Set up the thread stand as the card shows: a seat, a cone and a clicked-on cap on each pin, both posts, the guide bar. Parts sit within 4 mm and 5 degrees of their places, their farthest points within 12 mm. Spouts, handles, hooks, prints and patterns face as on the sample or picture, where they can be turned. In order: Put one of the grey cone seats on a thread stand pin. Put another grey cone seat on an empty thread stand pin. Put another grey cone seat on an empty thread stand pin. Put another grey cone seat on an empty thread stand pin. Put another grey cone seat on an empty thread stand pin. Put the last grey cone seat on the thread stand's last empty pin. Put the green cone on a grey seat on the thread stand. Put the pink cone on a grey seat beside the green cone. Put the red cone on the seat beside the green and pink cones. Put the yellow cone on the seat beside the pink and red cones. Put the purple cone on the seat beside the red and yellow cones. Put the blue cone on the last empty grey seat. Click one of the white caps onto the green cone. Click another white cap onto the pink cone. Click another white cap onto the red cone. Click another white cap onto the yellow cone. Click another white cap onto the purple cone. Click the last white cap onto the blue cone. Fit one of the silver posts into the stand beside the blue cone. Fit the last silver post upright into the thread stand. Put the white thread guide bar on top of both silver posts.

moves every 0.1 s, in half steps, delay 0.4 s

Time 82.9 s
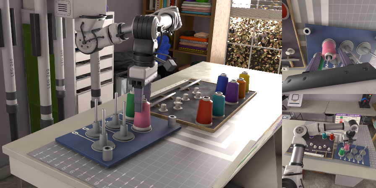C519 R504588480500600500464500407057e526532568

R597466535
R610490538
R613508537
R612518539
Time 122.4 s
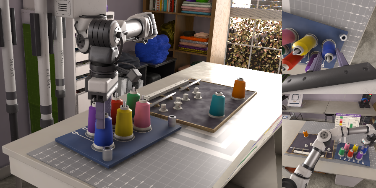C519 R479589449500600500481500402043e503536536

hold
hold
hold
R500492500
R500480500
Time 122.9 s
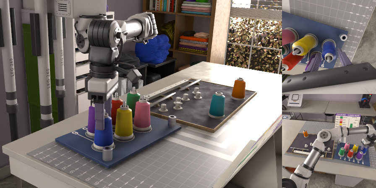C519 R479589449500600500481500402057e503536536

R501456503
R501430505
R511420520
R526426543
R544446569
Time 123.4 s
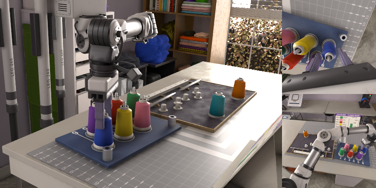C519 R479588449500600500481500402057e503535536

R554470586
R560492597502500501476
R561506599
R561516599
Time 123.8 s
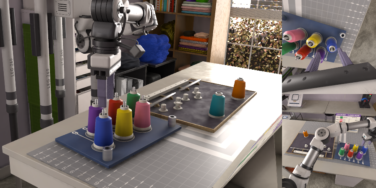C519 R481573453500600499481500402057e504528540

R560522601e560514597
R561524599e557530597
R561524599e550530598
R560526597
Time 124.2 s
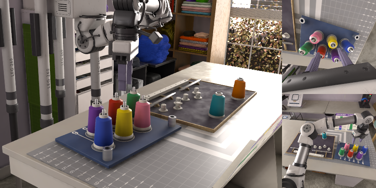C519 R493569471500600499481499402057e517524558

R560528597
R556538595
R556548592
R549560579
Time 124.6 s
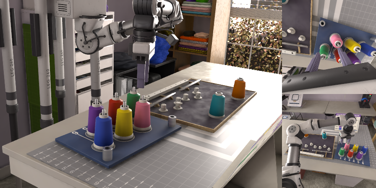C519 R505574492500600499481499402055e529528579

R539570561
R524568539
R511552520
R503530506501500498500
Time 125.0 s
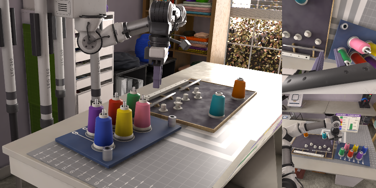C519 R517581511500600499481499402033e535533600

R500512500
hold
hold
hold
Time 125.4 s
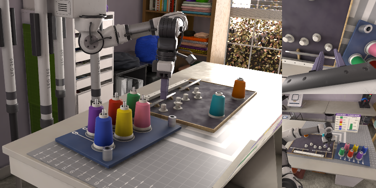C519 R523594520499600500481500402033e537540610

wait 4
R498506499
R498516499
R500530500
R500538500
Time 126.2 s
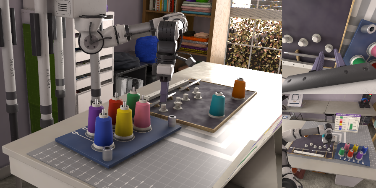C519 R523596520500600500481500402033e537541610

R500534500
R499524502
R500512500
R500504500
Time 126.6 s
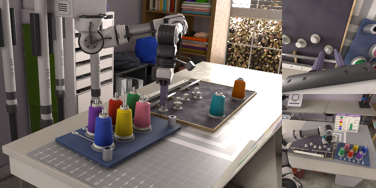C519 R523600520500600500481500402033e537542610

hold
R500500500500500500467
hold
hold
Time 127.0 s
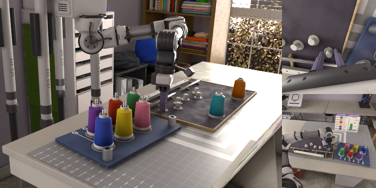C519 R523604520500600500481500402033e538545610

hold
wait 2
R500498500
R500488500
R498474499
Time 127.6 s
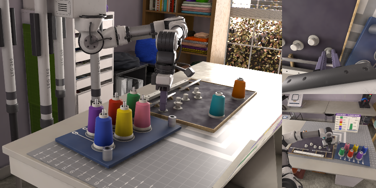C519 R523604520500600500481500402017e538545610

R497452498
R492432493
R481416485
R470410476
R456414463
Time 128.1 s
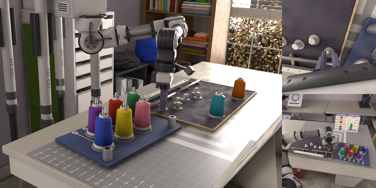C519 R523602520500600500481500402017e537544610

R445426452
R433444443
R429460439
R433476441
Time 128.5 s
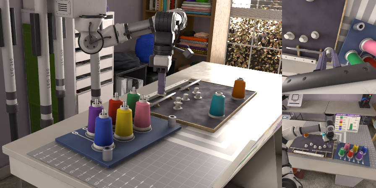C519 R519586517500600500481500402017e536536606

R439488446499500502500
R457502462
R475510479
hold
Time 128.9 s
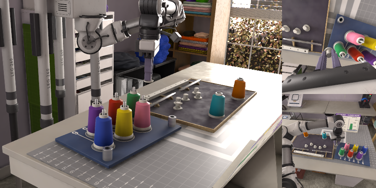C519 R507574507501600500481500402017e532528592

R498504499
hold
hold
R502506501
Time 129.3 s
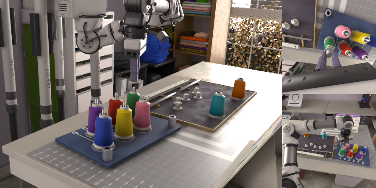C519 R497573499500600500481500402017e530527582

R502514501
R502518501
R500518500
R500520500
R500522500
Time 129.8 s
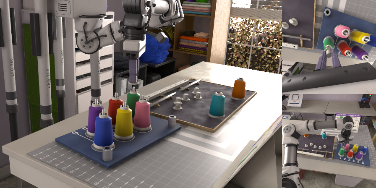C519 R497574498500600500481500402017e530527582

R500524500
R500522500
R501526498
R501532498
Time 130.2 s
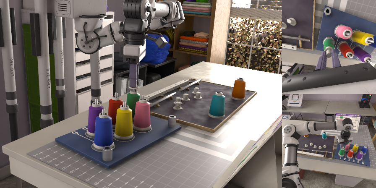C519 R497578499500600500481500402017e530529582

hold
hold
R501520498
R501514498
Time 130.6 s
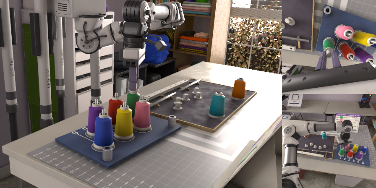C519 R497580499500600499481499402018e531530582

R501506498
R501500498
R501498498
hold
hold
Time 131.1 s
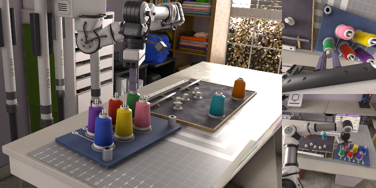C519 R497580499500600500481500402017e531530582

R501498498500500500515
hold
hold
R500498500
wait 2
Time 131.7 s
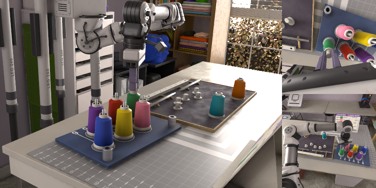C519 R497580499500600501481501402017e531530582

R500494500
R500482500
R507466504
R515450511
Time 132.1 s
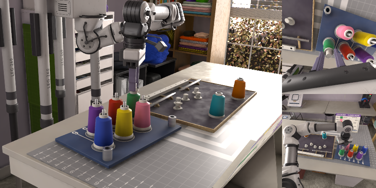C519 R497580498500600500481500402032e531530582

R529452521
R546472533
R562502545
R573530553e518520573
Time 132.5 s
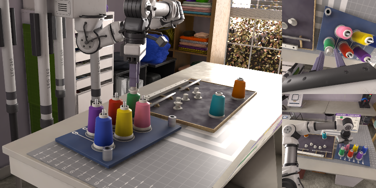C519 R498575499500600500481500402032e530528582

R577546558
R579554559
R578556556
R578558556
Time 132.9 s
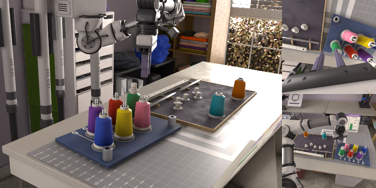C519 R508571506500600500481500402032e532527590

R571560552
R562560545
R544552532
R524540518
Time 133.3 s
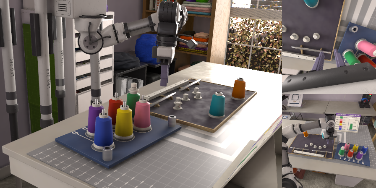C519 R524582518500600500481500402032e535534605

R509524508
R503510502
R502502501
hold
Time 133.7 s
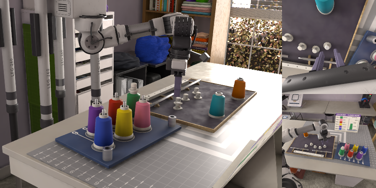C519 R535593526500600500481500402032e536541616

hold
R500508500
R500518500
R500530500
R500538500
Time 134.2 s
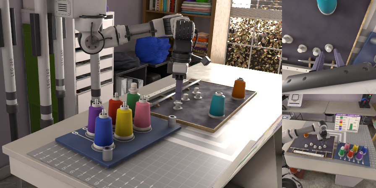C519 R536596527500600500481500402032e536543617

R500534500
R499524502
R500512500
hold
